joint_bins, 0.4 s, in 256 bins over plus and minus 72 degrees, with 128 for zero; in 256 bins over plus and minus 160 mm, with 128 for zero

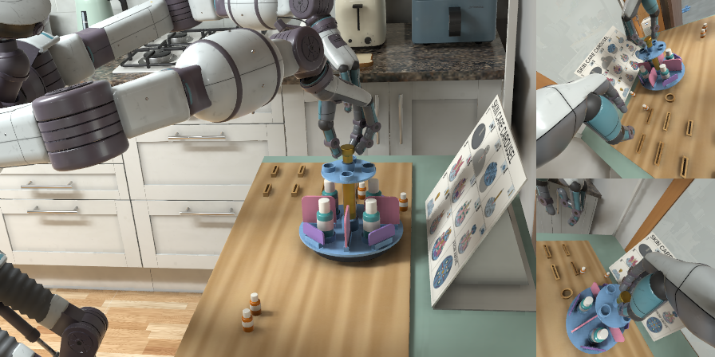R joints 142 31 -101 91 -92 55 -151, 847 9 230, -1 0 -100, 82 57 -1, 25, tips 21 34 153, 34 79 155, 9 80 154. L joints 139 60 -98 93 107 -59 -15, 810 306 217, 0 0 -100, -70 71 0, 19, tips 22 -30 153, 23 -86 155, 9 -54 93. Torso joints 328. Base. Camera 963 -1377 821, -18 89 -42, 98 16 -8

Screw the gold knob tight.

136 120 119 133 105 150 199 9 131 158 116 126 112 123 127 114 122 128 128 128 128 128 128 128 42 128 128 128 128 128 128 128 128 128 128 128 128 128
